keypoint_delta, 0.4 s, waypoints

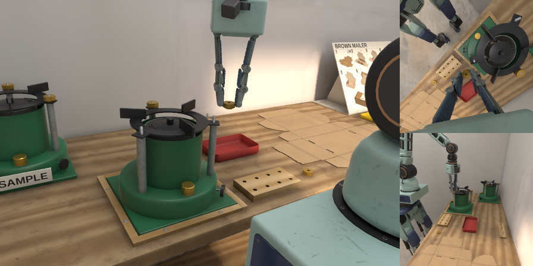R 70 175 624, 0 100 1, -100 0 -1, 24. Base. Camera 398, 2 39 92, 100 -5 0

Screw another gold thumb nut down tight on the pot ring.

R469504475483500508513499487 B500500500
